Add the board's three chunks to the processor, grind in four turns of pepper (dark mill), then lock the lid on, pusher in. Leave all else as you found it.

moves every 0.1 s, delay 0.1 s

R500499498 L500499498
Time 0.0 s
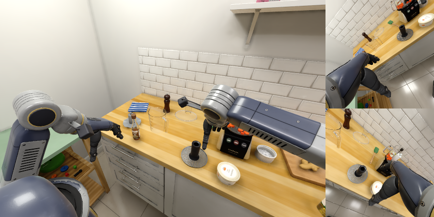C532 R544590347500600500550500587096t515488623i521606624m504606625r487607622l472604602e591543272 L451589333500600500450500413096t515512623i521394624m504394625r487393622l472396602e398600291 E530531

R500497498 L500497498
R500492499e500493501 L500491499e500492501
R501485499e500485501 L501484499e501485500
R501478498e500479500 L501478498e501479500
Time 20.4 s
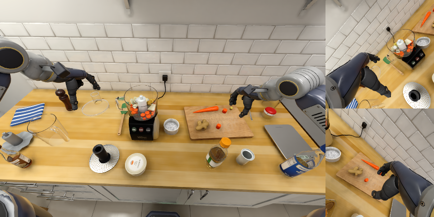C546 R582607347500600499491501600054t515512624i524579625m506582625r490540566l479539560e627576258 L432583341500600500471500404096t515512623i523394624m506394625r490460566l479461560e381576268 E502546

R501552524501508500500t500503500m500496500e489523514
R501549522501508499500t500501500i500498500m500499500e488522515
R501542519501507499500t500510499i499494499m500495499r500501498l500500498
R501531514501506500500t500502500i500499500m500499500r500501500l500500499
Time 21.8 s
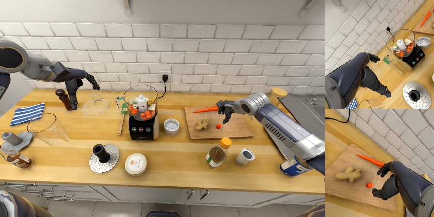C546 R580633364500600499508501600047t515516624i524578625m506577625r490540566l478539560e618587269 L430579343500600500471500404096t515512623i523394624m506394625r490460566l479461560e379572270 E502546

R501509500
R502520500
R501528500e495512498
R502530500e495511498
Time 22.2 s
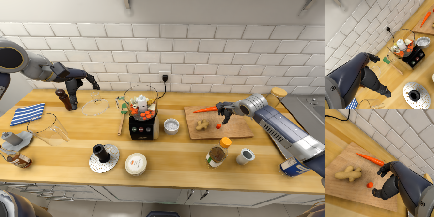C546 R581637364500600499508501600047t515516624i524578625m506577625r490540566l478539560e617590268 L430579343500600500471500404096t515512623i523394624m506394625r490460566l479461560e379572270 E502546

R501526500e495510499
R501520499
R500517499
R500515499
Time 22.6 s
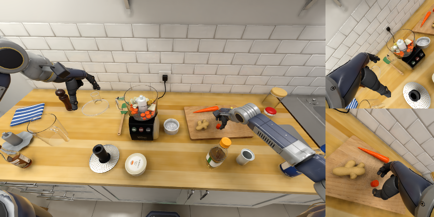C546 R583653362500600499508501600047t515516624i524578625m506577625r490540566l478539560e617599265 L432583341500600500471500404096t515512623i523394624m506394625r490460566l479461560e381576267 E502546

R500509499
hold
hold
Rt500505500i500496500m501496500
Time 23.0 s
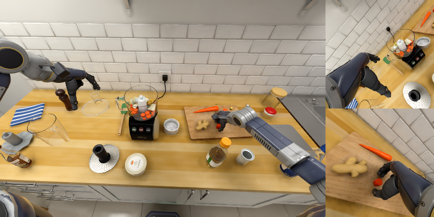C546 R583657362500600499508501600047t515516624i524578625m506577625r490540566l478539560e616600265 L432583341500600500471500404096t515512623i523394624m506394625r490460566l479461560e381576267 E502546

Rt500512500i500488500m501488500
Rt500512500m500488500
Rt500511500i500488500m500488500
Rt500503500i500495500m500494500
